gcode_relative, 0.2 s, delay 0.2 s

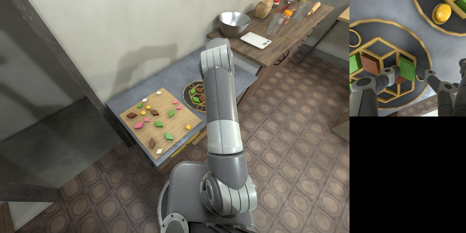R 759 -58 62, 2 -5 -100, 25 -97 5, 31, tips 0 -28 176, 30 113 166, 0 26 178, -30 113 166. Camera 9 161 783, 53 4 -84, 7 -100 0

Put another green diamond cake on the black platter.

G91 G1 X-0.8 Y0.6 Z-11.2 A0.0 B0.0 C0.5 S16.3
